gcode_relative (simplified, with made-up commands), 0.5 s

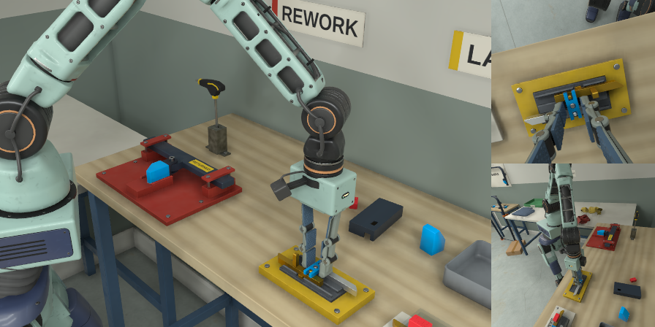R 497 -182 55, 0 0 -100, -46 89 0, 26. Base. Camera 152 -938 667, 24 86 -45, 96 -28 -1

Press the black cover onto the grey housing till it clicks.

G91 G1 X5.6 Y4.8 Z40.9 A0.0 B0.0 C0.0 S41.9
